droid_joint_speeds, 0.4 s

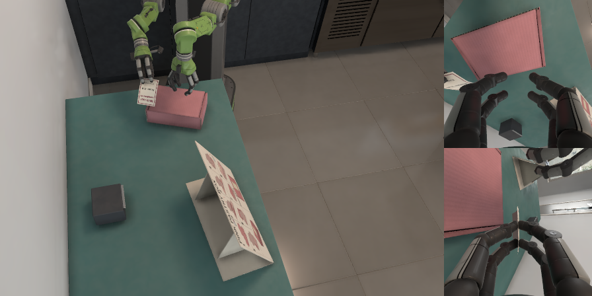R joints -2 -29 62 79 39 -59 2, 627 -99 174, 83 34 -44, 46 0 89, 0, tips 18 -5 145, 18 6 146, -18 6 145, -18 -5 146. L joints -13 39 41 36 53 -138 -42, 670 64 203, 14 -4 -99, 29 96 0, 36, tips 19 26 147, 18 -26 146, -18 -26 147, -18 26 146. Torso joints 673. Base. Camera 1854 356 1428, -60 -6 -80, -15 99 4

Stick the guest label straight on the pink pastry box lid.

[-0.62, -0.03, 0.01, -0.02, -0.77, 0.24, 0.64, 1.00, 0.000, 0.000, 0.000, 0.000, 0.000, 0.000, 0.000, 0.000, 0.000, 0.000, 0.000, 0.000, -0.17, 0.50, -0.49, -0.20, -0.21, 0.33, -0.34, 0.71, 0.000, 0.000, 0.000, 0.000, 0.000, 0.000, 0.000, 0.000, 0.000, 0.000, 0.000, 0.000, 0.000, 0.000, 0.000, 0.000]
